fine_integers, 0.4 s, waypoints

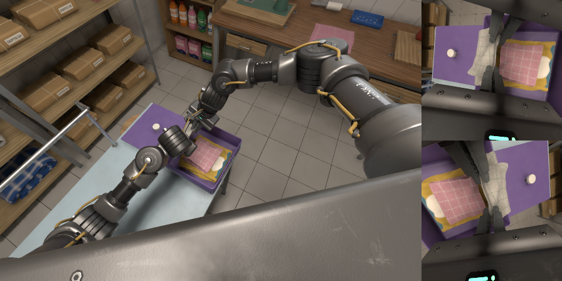R 551 -42 148, 11 35 -93, 69 65 33, 9. L 499 8 150, 50 -10 -86, -69 -65 -32, 3. Base. Head -12 60. Camera 115 -14 797, 49 -10 -87, -21 -98 0
55139,-4225,14809,-11651,-28177,-5808,859,49941,840,14986,-26323,12475,-7668,295,0,0,0,-2093,10467

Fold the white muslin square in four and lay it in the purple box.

52040,-6952,12383,-11651,-28119,-5568,516,46799,-1915,12527,-26524,12462,-7226,495,-3,0,-6,-2115,10458
